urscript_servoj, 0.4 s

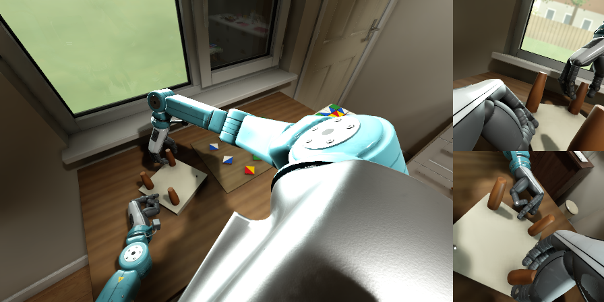R joints 56 35 -35 59 67 -89 -73, 541 -342 862, -5 -29 -96, 16 94 -29, 35, tips 15 22 125, 21 72 125, 5 72 125. L joints 38 -5 -75 57 -60 -22 162, 485 -202 811, 18 -87 -46, -98 -11 -16, 0, tips 21 -44 80, 17 -48 124, 6 -43 74. Torso joints 327. Base. Head -57 47. Camera 103 -67 1383, 37 -58 -73, -84 -54 0
servoj([0.9745, 0.6036, -0.6117, 1.0295, 1.1684, -1.5499, -1.2798]) # right
rq_move(163) # right
set_thumb([0.015, 0.022, 0.125]) # right
set_index([0.021, 0.072, 0.125]) # right
set_middle([0.005, 0.072, 0.125]) # right
servoj([0.6599, -0.0852, -1.3126, 0.9932, -1.0407, -0.3786, 2.8248]) # left
rq_move(255) # left
set_thumb([0.021, -0.044, 0.080]) # left
set_index([0.017, -0.048, 0.124]) # left
set_middle([0.006, -0.043, 0.074]) # left
set_torso([0.327])
set_base([0.000, 0.000, 0.0000])
set_head([-1.0032, 0.8127])

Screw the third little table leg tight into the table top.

servoj([1.1554, 0.4961, -0.8084, 0.7537, 1.1754, -1.7702, -2.2560]) # right
rq_move(207) # right
set_thumb([0.015, 0.033, 0.125]) # right
set_index([0.021, 0.063, 0.125]) # right
set_middle([0.005, 0.063, 0.125]) # right
servoj([0.6587, -0.0952, -1.3124, 0.9586, -1.0532, -0.3698, 2.8372]) # left
set_thumb([0.022, -0.045, 0.081]) # left
set_index([0.014, -0.061, 0.126]) # left
set_base([0.000, 0.000, -0.0003])
